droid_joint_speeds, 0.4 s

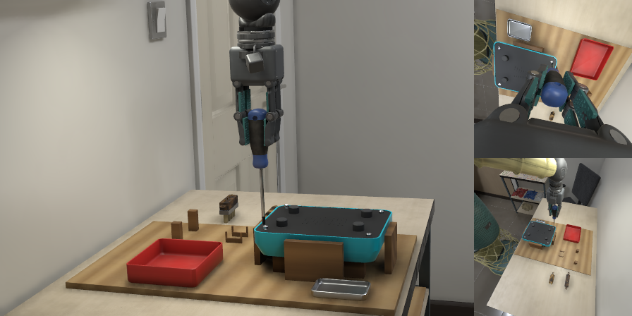R joints 147 3 43 92 -26 -67 144, 690 99 1111, 0 1 -100, 99 -11 0, 31. Torso joints 529. Base. Camera 394 1362 1339, 25 -95 -20, -97 -25 -4

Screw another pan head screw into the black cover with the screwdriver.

[-0.26, 0.24, 0.42, -0.02, -0.46, -0.24, -1.52, 1.00, 0.000, 0.000, 0.000, 0.000]
